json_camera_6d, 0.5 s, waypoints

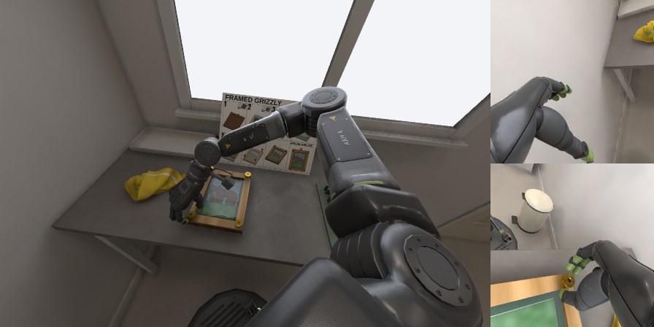R -172 160 520, -6 71 70, -72 46 -52, 32, tips 15 24 125, 23 71 126, 6 70 126, -10 41 63, -21 39 57. L -491 197 35, -6 70 71, 59 60 -55, 96, tips 15 12 123, 21 -106 124, 4 -106 125, -13 -107 122, -28 -104 102. Base. Head -36 41. Camera 541, 6 -71 -71
{"right": {"position": [-0.172, 0.160, 0.520], "rotation": [0.692, 0.539, -0.481, -0.720, 0.458, -0.522], "gripper": 0.032, "thumb": [0.015, 0.024, 0.125], "index": [0.023, 0.071, 0.126], "middle": [0.006, 0.070, 0.126], "ring": [-0.010, 0.041, 0.063], "little": [-0.021, 0.039, 0.057]}, "left": {"position": [-0.491, 0.197, 0.035], "rotation": [0.808, -0.383, 0.448, 0.586, 0.597, -0.547], "gripper": 0.096, "thumb": [0.015, 0.012, 0.123], "index": [0.021, -0.106, 0.124], "middle": [0.004, -0.106, 0.125], "ring": [-0.013, -0.107, 0.122], "little": [-0.028, -0.104, 0.102]}, "base": [0.000, 0.000, 0.000], "head": [-0.630, 0.707]}

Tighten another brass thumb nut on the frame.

{"right": {"position": [-0.172, 0.161, 0.521], "rotation": [0.971, -0.120, 0.207, 0.230, 0.699, -0.677], "gripper": 0.032, "thumb": [0.015, 0.023, 0.125], "index": [0.023, 0.070, 0.126], "middle": [0.006, 0.071, 0.126], "ring": [-0.010, 0.041, 0.066], "little": [-0.021, 0.039, 0.059]}, "left": {"position": [-0.491, 0.197, 0.036], "rotation": [0.808, -0.382, 0.448, 0.586, 0.597, -0.547], "gripper": 0.096, "thumb": [0.015, 0.012, 0.123], "index": [0.021, -0.106, 0.124], "middle": [0.004, -0.106, 0.125], "ring": [-0.013, -0.107, 0.122], "little": [-0.028, -0.104, 0.102]}, "base": [0.000, 0.000, 0.000], "head": [-0.630, 0.707]}
